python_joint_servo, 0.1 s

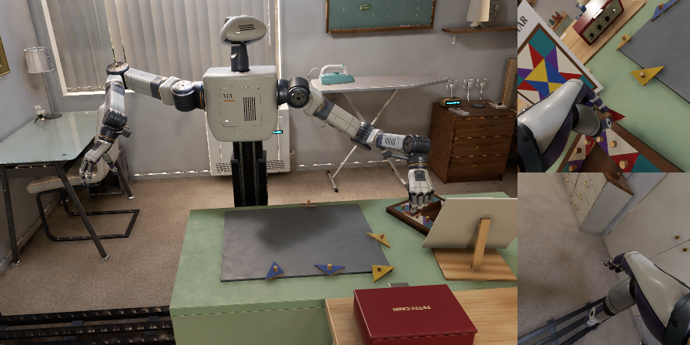R joints 67 119 -84 135 -130 55 -106, 320 -519 1021, 0 0 -100, 77 -64 0, 96, tips 15 -12 123, 21 106 124, 4 106 125, -13 107 122, -28 104 102. L joints -11 53 32 90 66 -71 -23, 443 600 934, 0 0 -100, -100 5 0, 2, tips 15 -33 124, 16 -57 126, 7 -44 71, -10 -40 63, -22 -39 57. Torso joints 756. Base. Camera 1745 164 1684, -91 -6 -42, -4 100 -4
right.servo_j([1.162, 2.085, -1.471, 2.354, -2.268, 0.959, -1.855])
right.gripper.move(0.096)
right.move_thumb(0.015, -0.012, 0.123)
right.move_index(0.021, 0.106, 0.124)
right.move_middle(0.004, 0.106, 0.125)
right.move_ring(-0.013, 0.107, 0.122)
right.move_little(-0.028, 0.104, 0.102)
left.servo_j([-0.185, 0.922, 0.554, 1.565, 1.156, -1.231, -0.400])
left.gripper.move(0.002)
left.move_thumb(0.015, -0.033, 0.124)
left.move_index(0.016, -0.057, 0.126)
left.move_middle(0.007, -0.044, 0.071)
left.move_ring(-0.010, -0.040, 0.063)
left.move_little(-0.022, -0.039, 0.057)
torso.move(0.756)
base.move(0.000, 0.000, 0.000)

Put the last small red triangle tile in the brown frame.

right.servo_j([1.162, 2.085, -1.471, 2.354, -2.268, 0.961, -1.854])
left.servo_j([-0.180, 0.971, 0.619, 1.369, 1.278, -1.257, -0.642])
left.gripper.move(0.000)
left.move_thumb(0.015, -0.035, 0.124)
left.move_index(0.016, -0.053, 0.124)
left.move_middle(0.007, -0.044, 0.072)
left.move_little(-0.021, -0.039, 0.057)
